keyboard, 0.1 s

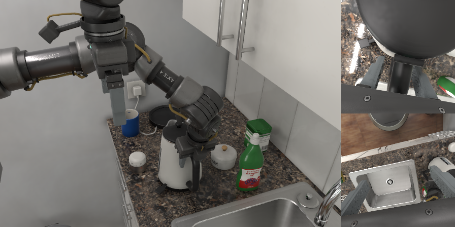R -107 280 479, 0 100 0, -33 0 94, 110. L 58 644 724, -12 95 30, 93 0 37, 48. Camera 785, 0 54 84, 100 1 0

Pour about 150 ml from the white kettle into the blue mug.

L> f3 k1
